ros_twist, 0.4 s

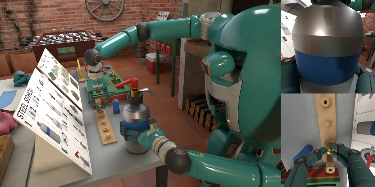R 573 -256 66, 0 -2 -100, 100 4 0, 9, tips 0 -14 145, 12 12 147, -12 12 146. L 466 -28 96, 30 -95 0, -95 -30 0, 74, tips 0 46 145, 12 -45 146, -12 -45 146. Base. Camera 592 561 501, -23 -87 -43, -96 28 -4

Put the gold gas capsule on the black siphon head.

right_twist: {linear: {x: 0.001, y: 0.002, z: 0.049}, angular: {x: 0.00, y: 0.00, z: 0.00}}
right_gripper: {position: 0.000}
right_thumb: {thumb_x: 0.000, thumb_y: 0.006, thumb_z: -0.003}
right_index: {index_x: 0.000, index_y: -0.006, index_z: -0.002}
right_middle: {middle_x: 0.000, middle_y: -0.007, middle_z: -0.001}
left_twist: {linear: {x: 0.000, y: 0.000, z: 0.000}, angular: {x: 0.00, y: 0.00, z: 0.00}}
left_gripper: {position: 0.058}
left_thumb: {thumb_x: 0.000, thumb_y: 0.000, thumb_z: 0.000}
left_index: {index_x: 0.000, index_y: 0.000, index_z: 0.000}
left_middle: {middle_x: 0.000, middle_y: 0.000, middle_z: 0.000}
cmd_vel: {linear: {x: 0.000, y: 0.000}, angular: {z: 0.000}}
